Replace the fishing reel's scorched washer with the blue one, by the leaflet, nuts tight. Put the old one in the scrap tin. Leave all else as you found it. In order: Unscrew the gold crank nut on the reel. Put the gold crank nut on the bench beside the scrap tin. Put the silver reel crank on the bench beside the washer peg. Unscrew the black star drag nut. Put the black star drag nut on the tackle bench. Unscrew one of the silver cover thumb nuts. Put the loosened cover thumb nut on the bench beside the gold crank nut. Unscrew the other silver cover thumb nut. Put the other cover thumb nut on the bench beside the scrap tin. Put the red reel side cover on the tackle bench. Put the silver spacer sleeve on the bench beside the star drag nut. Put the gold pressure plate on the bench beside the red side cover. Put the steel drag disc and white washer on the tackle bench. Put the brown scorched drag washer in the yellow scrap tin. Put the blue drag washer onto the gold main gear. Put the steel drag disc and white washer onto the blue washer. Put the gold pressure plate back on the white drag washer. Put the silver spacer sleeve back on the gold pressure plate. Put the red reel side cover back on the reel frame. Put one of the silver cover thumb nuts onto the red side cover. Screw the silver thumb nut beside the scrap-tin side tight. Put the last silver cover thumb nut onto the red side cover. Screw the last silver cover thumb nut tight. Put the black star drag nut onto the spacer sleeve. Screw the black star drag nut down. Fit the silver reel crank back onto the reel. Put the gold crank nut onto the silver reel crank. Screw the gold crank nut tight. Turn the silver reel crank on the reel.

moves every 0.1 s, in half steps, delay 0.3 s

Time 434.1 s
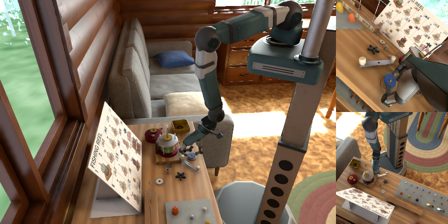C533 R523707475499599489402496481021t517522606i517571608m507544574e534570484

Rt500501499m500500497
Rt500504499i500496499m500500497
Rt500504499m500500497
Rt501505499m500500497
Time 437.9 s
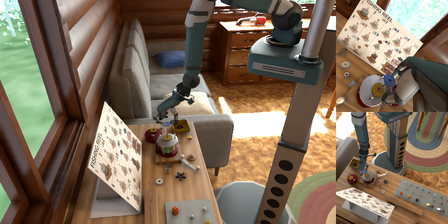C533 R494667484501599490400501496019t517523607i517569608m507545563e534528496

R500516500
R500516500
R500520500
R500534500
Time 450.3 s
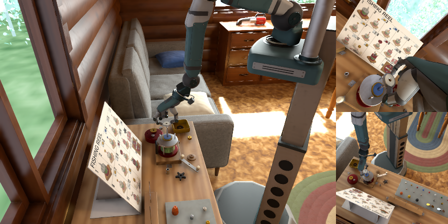C533 R494667484502600490400501496022t515521607i523570609m506545563e535527497

R500512500t506523491i498478488m500500499
R500512500
R500512500
R500512500
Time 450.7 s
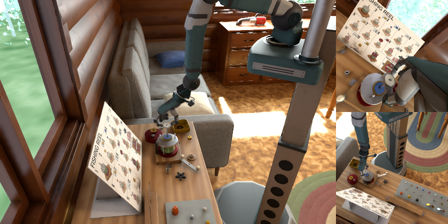C533 R494670484502600490400501496022t515521607i522570609m506545563e534530496

R502516499
R500532500
R500542500t502522491i504481490
R500546500t502521491
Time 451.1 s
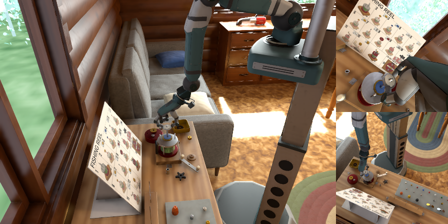C533 R494672484502600490400501496022t518521608i517570608m506545562e533532496

R500546500t502517494i503485493
R500536500i502485493
R500524497t502519493i502483492
R499510498t502521491i503481490
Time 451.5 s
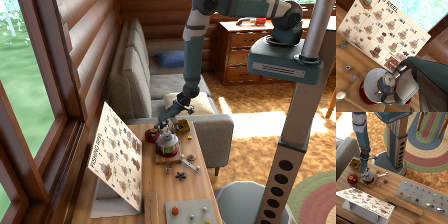C533 R494681484502600490400501496022t518521607i518570608m506545562e531539496

Rt502523490i504479489
hold
hold
R500502500500500500500t501512496i502489495
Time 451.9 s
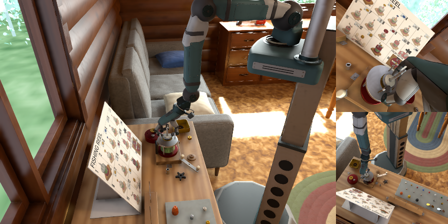C533 R494685484502600490400501496022t518521608i517570608m506545562e531545496

Rt501500500i500499500
Rt500498500i500502500
Rt499496500i500504500
Rt498492502i499510500m500499503
Rt499496500i499507500m500499506
Ri499504499
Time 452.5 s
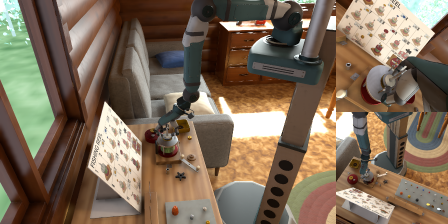C533 R494685484501600490400501496024t518520608i517571608m506545562e531545496

Ri500500499m500500506
Rt500501499m500500506
hold
hold
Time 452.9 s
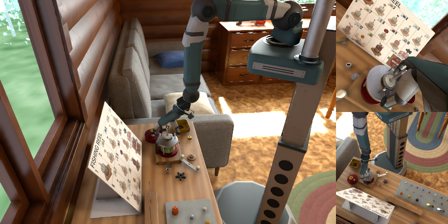C533 R494685484502600490400501496032t516514608i516579608m506544568e531545496

R501482502t499502500i500498500
R501464502t500507499i501493498m500499499
R500452500t500503500i500497500m500499501
R500450500t501509498i501492499m500500498
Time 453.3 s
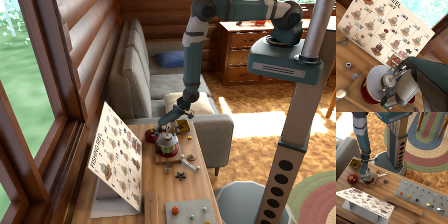C533 R494685484502600490400501496031t516515607i516578607m506544573e531545496

R500448500t500498500i500502501m500500501
R500448500
R500448500
R498448501
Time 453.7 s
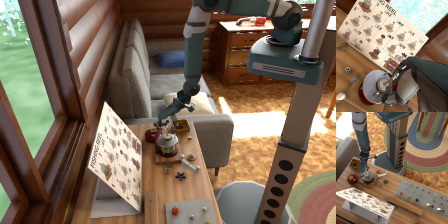C533 R494675484501600490400501496020t516523606i517571607m506544573e532536496

R496456508500502500500
R491468517500506500500
R481486538500510500500
R470502559500514500500
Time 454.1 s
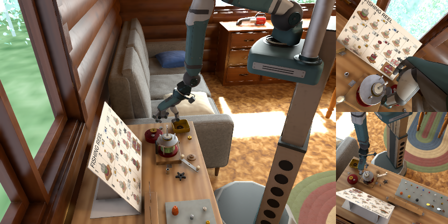C533 R494664484501600490400501496026t516518607i517576607m506543574e535526497

R460512579500518500500
R456518590500520500500
R456528596500520500500
R457540592500520500500
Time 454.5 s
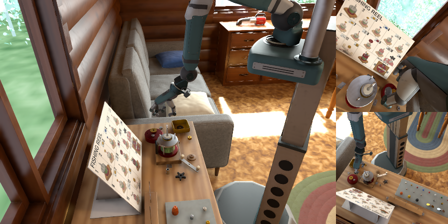C533 R489662493501599490400501504027t516518607i517576607m506543574e535523502

R463558580500516500500
R471574563501512502500
R482588542501508502500
R491592525
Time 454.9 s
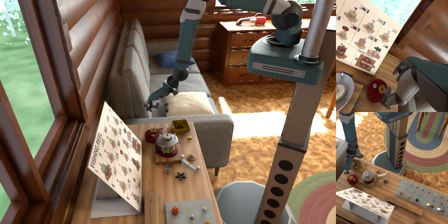C533 R480669511500599490402501518027t516518607i517576607m506543574e532530513

R499576511
R501554504
R501528502
hold
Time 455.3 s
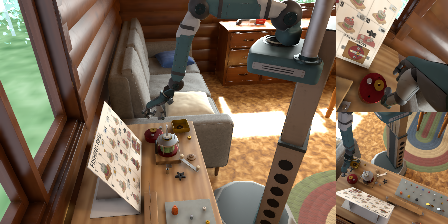C533 R477687519499600490403501523027t516518607i517576607m506543574e529547519

hold
hold
hold
hold
hold
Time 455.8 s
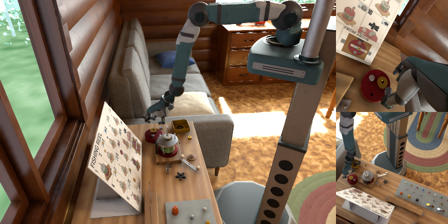C533 R477692519499600490403501523027t516518607i517576607m506543574e529555519

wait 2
R495514494
R490530490500498500500
R491540489
R493538491500498500500
R496530495
R499520498
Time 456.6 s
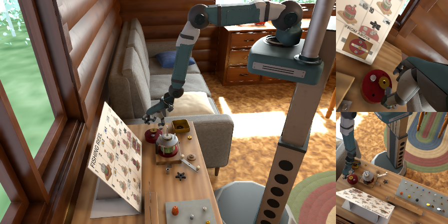C533 R476695518499600490402501522027t516518607i517576607m506543574e529558518

R500510500
hold
hold
hold
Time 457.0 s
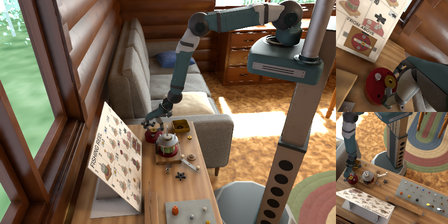C533 R475701517499600490402501521027t516518607i517576607m506543574e530565517

Rt501512500i501489501
hold
Rt501504500i500500499
Rt500502498i500498497m500500498
Rt500506497i501493496m500500497
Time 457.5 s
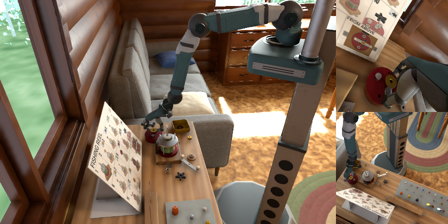C533 R475702517499600490402501521023t516520607i517573608m506543574e530565517

Rt500509496i501490496m500500497
Rt500508497i501492497m500500497
Rt501511497i502489497m500500497
Rm500500497
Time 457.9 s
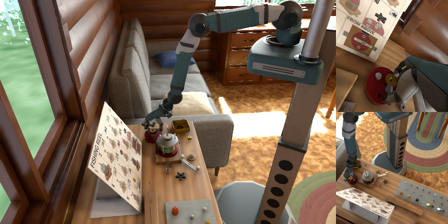C533 R475702517499600490402501521018t517524606i517570607m506543572e530565517

Rm500500497
Rt502512496m500500497
hold
R500498500m500500497
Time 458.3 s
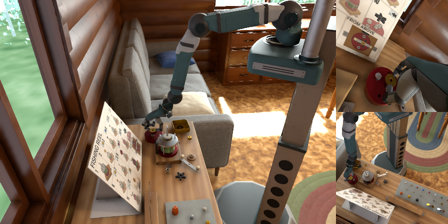C533 R475701517499600490402501521017t516524607i517569607m506543568e530565517

R500490500
R500478500
R500456500m500501499
R500428500
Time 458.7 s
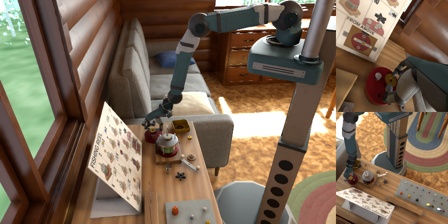C533 R475701517499600490402501521017t517524607i517570608m506544565e530565517

R500406500
R502394499
R506394488499498498500
R516404472499494498500
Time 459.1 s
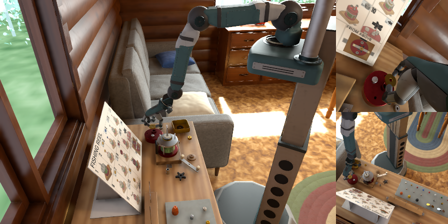C533 R475693517498599490402500521018t517524607i517570608m506544563e529556517

R527424451500490497500
R539448429500486500500
R548468412500482500500
R555482401500478500500
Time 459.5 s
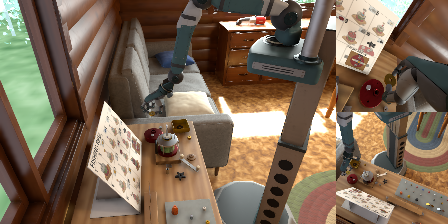C533 R476672514498599490402500520018t517524607i517570608m506544563e531535516

R553490405500478497500
R548496415499480498500
R535506434499486498500
R522522460500490500500
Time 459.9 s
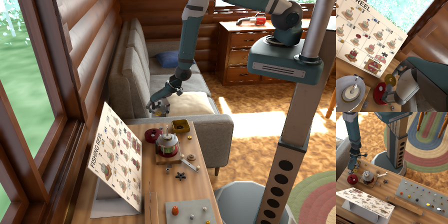C533 R486663498499600490400500507018t517524607i517570608m506544563e534525506

R511526479
hold
hold
hold
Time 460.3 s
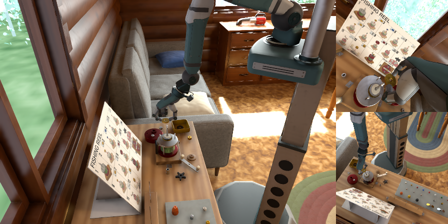C533 R493665485501600491400501496018t517524607i517570608m506544563e535526497

hold
R500500500
hold
hold
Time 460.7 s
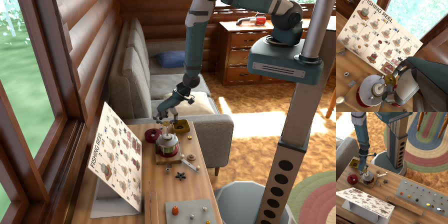C533 R494667484501600490400501496018t517524607i517570608m506544563e535527496

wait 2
R503504500
R504510499500500500500
R504512499
R503514500
R501514502
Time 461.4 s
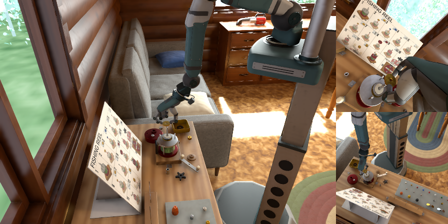C533 R494667484501600490400501496018t517524607i517570608m506544563e534527496

R500514500
R500514500
R500514500
R500522500
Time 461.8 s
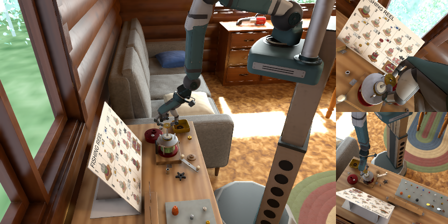C533 R494670484501600490400501496018t517524607i517570608m506544563e534530496

R498532501
R500542500
R500546500
R500540500
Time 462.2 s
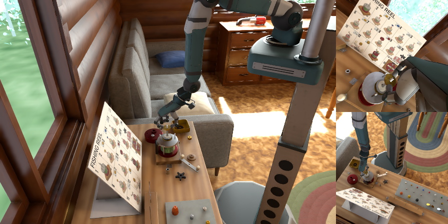C533 R494673484501600490400501496018t517524607i517569608m506544563e533534496

R498526501
R500512500
hold
Rt500512495
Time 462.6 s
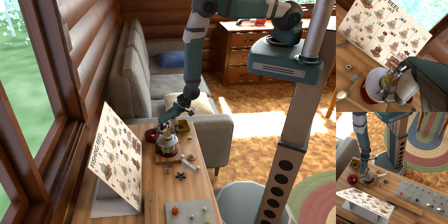C533 R494682484501600490400501496018t517524607i517569608m506544563e531542496

hold
Rt500509497i501492497
Rt500503499i500497499
Rt501499500i500501500
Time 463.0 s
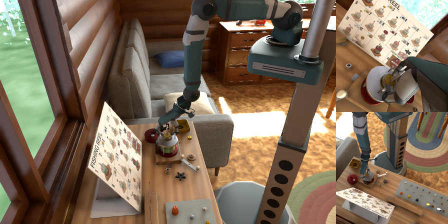C533 R494684484501599490400501496018t517524607i517569608m506544563e531544496

Rt501497500i500503500
Rt500494500i500506500
Rt499494500i499506500m500499505
Rm500500506
